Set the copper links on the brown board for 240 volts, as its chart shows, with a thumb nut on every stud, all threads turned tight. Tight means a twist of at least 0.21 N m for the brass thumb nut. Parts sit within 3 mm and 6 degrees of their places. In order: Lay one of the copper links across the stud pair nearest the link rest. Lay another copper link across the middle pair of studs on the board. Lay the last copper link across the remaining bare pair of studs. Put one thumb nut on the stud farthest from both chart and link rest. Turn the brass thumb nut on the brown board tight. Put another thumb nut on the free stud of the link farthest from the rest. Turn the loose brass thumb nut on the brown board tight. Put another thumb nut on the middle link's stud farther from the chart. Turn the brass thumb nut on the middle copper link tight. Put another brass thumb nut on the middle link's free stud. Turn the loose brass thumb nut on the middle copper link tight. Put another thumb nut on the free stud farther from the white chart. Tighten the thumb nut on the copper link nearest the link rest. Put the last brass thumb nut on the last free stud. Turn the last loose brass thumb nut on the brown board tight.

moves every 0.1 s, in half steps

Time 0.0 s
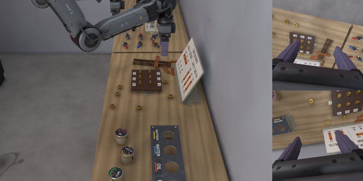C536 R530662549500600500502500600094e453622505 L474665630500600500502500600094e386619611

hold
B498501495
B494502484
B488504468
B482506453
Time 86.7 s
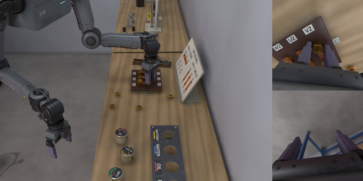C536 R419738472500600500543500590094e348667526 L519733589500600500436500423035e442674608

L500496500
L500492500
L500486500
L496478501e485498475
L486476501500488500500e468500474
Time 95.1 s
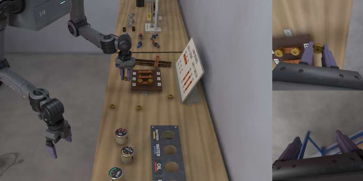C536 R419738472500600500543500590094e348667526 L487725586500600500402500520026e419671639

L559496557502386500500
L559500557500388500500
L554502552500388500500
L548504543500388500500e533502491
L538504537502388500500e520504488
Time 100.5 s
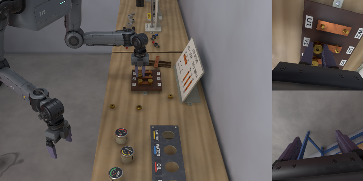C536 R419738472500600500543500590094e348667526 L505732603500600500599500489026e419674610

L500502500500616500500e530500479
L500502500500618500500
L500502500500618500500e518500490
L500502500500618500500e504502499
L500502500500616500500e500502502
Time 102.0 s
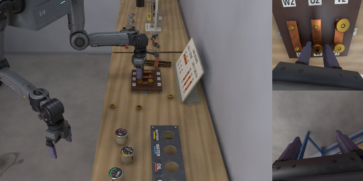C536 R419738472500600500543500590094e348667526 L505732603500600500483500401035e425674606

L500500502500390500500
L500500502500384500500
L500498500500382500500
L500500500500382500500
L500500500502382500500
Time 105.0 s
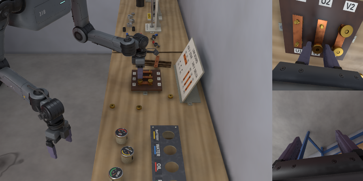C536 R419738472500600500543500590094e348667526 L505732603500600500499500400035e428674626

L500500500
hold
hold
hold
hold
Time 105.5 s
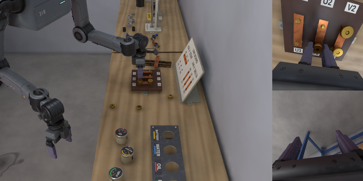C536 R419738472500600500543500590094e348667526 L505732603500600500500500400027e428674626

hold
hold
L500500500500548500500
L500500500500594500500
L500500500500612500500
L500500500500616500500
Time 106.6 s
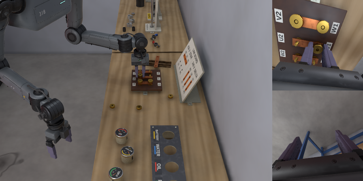C536 R418738472500600500543500590094e348667526 L505732603500600500401500511027e418674621

L500500502500618500500
L500500502500618500500
L500500502500618500500
L502500502500618500500
L502500500500616500500
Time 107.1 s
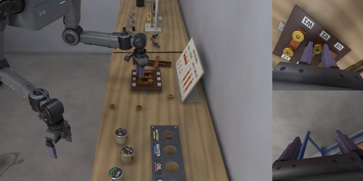C536 R418738472500600500543500590094e348667526 L505732603500600500467500594027e415674618

L502500500500616500500
L502500500500618500500
L502500500500618500500
L502500500500618500500
L502500500500616500500
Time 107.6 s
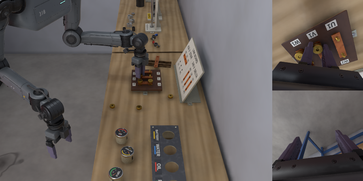C536 R418738472500600500543500590094e348667526 L505732603500600500570500571027e416674614

L502500500500618500500
L502500500500618500500
L500500500500618500500
L500500500500618500500
L500500500500618500500e526502476
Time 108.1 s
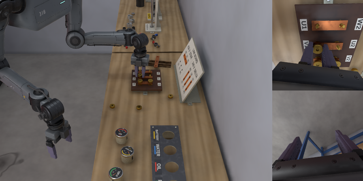C536 R419738472500600500543500590094e348667526 L505732603500600500595500468027e421674609

L500500500500618500500
L500500500500616500500e516500487
L500500500500616500500e505500497
L500500500500616500500e500500500
L500500500500608500500e498500500
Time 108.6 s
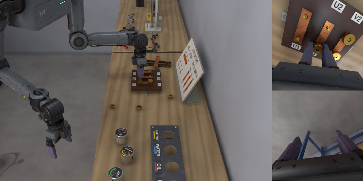C536 R419738472500600500543500590094e348667526 L505732603500600500513500401027e424675606

L500500500500594500510
L500500500500556500508
hold
L500500500500502500500
L500500500500492500500
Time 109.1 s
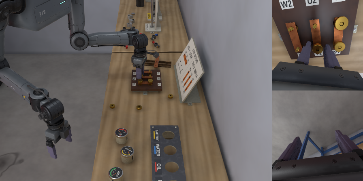C536 R419738472500600500543500590094e348667526 L505732603500600500469500405037e425675605

L500500500500454500500
L500500500500412500500
L498500500500390500500
L498500500500384500500
L502500500500382500500
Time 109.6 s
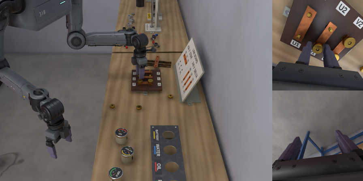C536 R419738472500600500543500590094e348667526 L505732603500600500545500411035e421675609

L502500500500382500500
L500500500500382498500
L498500500500382498500
L498500500500384500500
L502500500500384500500
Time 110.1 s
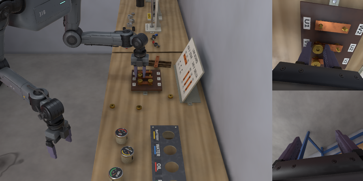C536 R418738472500600500543500590094e348667526 L505732603500600500600500502035e416674613

L502500500500382500500
L500500502500382500500
L500500502500382500500
L500500500500382500500
L500500498500384500500
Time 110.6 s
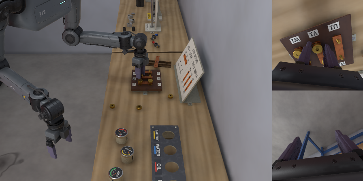C536 R419738472500600500543500590094e348667526 L505732603500600500541500591035e415674618

L500500500500384500500
L498500500500382500500
L500500500500382500500
L500500500500382500500
L500500500500384500500
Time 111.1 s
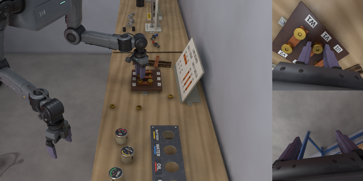C536 R419738472500600500543500590094e348667526 L505732603500600500436500577035e418674622

L500500500500384500500
L500500500500382500500
L502500500500382500500e533500512
L502500500500384500500
L500500500500384500500
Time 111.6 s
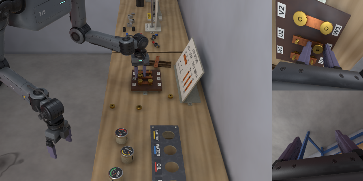C536 R419738472500600500543500590094e348667526 L505732603500600500403500477035e425674625

L498500500500382500500e520500508
L500500500500382500500e505500503
L500500500500384500500e498500500
L500500500500392500500e500500500
L500500502500408500465
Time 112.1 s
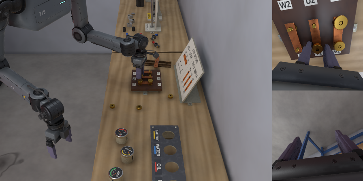C536 R419738472500600500543500590094e348667526 L505732603500600500475500403035e428674626

L500500502500444500500e502500502
hold
L498500498
hold
hold
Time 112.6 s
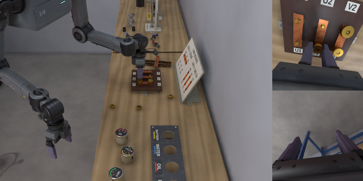C536 R419738472500600500543500590094e348667526 L505733603500600500500500400027e428674626

hold
hold
L502500500500544500500
L502500500500590500500
L500500500500610500500
L500500500500614500500
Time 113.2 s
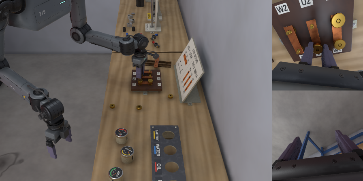C536 R418738472500600500543500590094e348667526 L505733603500600500448500415026e424674625

L500500500500614500500
L500500500500614500500
L500500500500614500500
L500500500500614500500
L500500500500614500500
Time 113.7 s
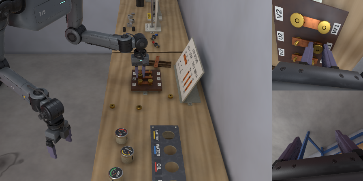C536 R418738472500600500543500590094e348667526 L505733603500600500400500507026e418674622

L500500500500614500500
L500500500500614500500
L500500500500614500500
L500500500500614500500
L500500500500612500500
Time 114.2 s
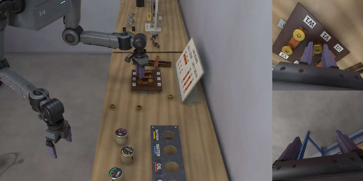C536 R419738472500600500543500590094e348667526 L505733603500600500459500591026e415674618

L500500500500612500500
L500500500500614500500
L500500500500614500500
L500500500500614500500
L500500500500614500500
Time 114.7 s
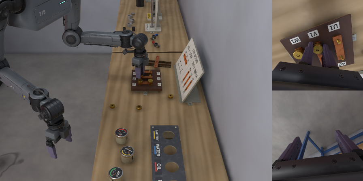C536 R419738472500600500543500590094e348667526 L505733603500600500561500579026e416674614

L500500500500614500500
L500500500502614500500
L500500500502614500500
L500500500500614500500
L500500500500614500500e528502476
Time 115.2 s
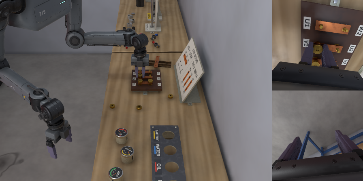C536 R419738472500600500543500590094e348667526 L505733603500600500598500483026e420674610

L500500500500614500500
L500500500500614500500e518500486
L500500500500614500500e507500496
L500500500500612500500e502500500
L500500500500600500500e500500500
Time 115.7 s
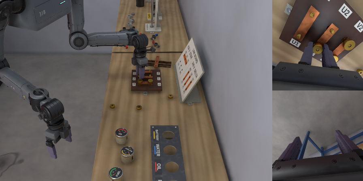C536 R419738472500600500543500590094e348667526 L505733603500600500542500409028e424675606

L500500500500584500500e498500502
L500500500500562500500
L500500500500542500500
L500500500500524500500
hold
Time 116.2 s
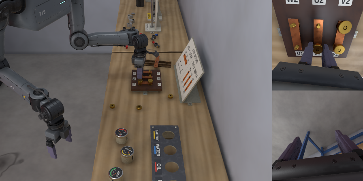C536 R419738472500600500543500590094e348667526 L505733603500600500481500402027e425674606

Le495500505
hold
hold
L500500500500500500510
L500500500500500500508
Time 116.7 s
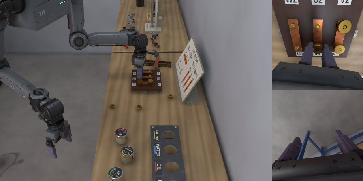C536 R419738472500600500543500590094e348667526 L505733603500600500481500402027e424674607

hold
hold
hold
Le491500506
Le482500514
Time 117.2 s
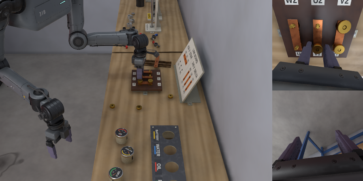C536 R419738472500600500543500590094e348667526 L505733603500600500481500402035e424674607

hold
Le482500514
Le479500517
L498496500
L500488500
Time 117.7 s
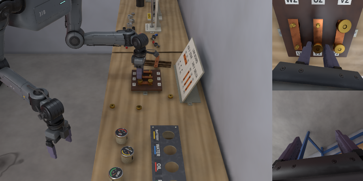C536 R418738472500600500543500590094e348667526 L505732603500600500481500402035e420674610

L502478500500492500500e492498489
L504464497500466500500e491498486
L510462490500436500500e502498487
L534474468500412500500
L557488448500398500505
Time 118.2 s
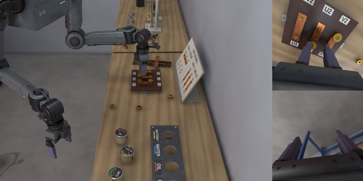C536 R418738472500600500543500590094e348667526 L510725599499600500534500406035e421674607

L571496436502392500500
L574498434502390500500
L574500432500390498500
L574502432500392498500
L574506432500392500500
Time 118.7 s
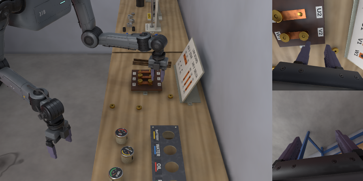C536 R418738472500600500543500590094e348667526 L530725580500600500598500481040e442674610

L572510434500390500500
L564518442500390498500
L550526453500392498500
L534532466500392500500
L520534480500396500500
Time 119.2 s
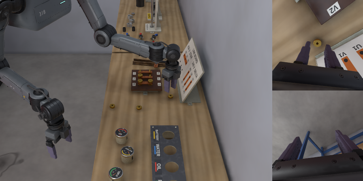C536 R419738472500600500543500590094e347667526 L544731567499600500566500575040e461667600

L508528490500414498500
L502520498500436498500
L500512500500464500500
L500506500500484500500
hold
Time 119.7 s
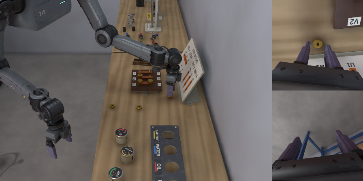C536 R419738472500600500543500590094e348667526 L545736566500600500529500596040e463665595

hold
hold
hold
L500508500
L500514500
L500520500
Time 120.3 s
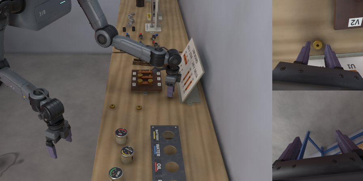C536 R419738472500600500543500590094e348667526 L545737567500600500529500596040e463665595

L500524500
L500522500
L500516500
L500508500
L500504500500500500460
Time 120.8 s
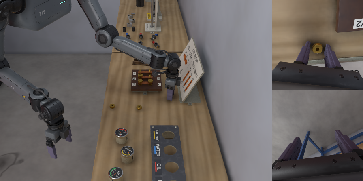C536 R419738472500600500543500590094e348667526 L545742567500600500530500596040e463665593

hold
hold
hold
hold
hold
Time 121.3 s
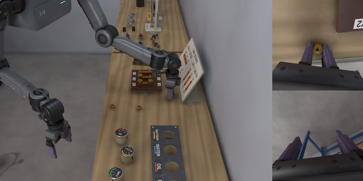C536 R419738472500600500543500590094e348667526 L545742567500600500530500596026e463665593

L500498500500496500500
L500492500500470500500e503496485
L500484500500442500500
L500470500500416500500
L495458507500398500500
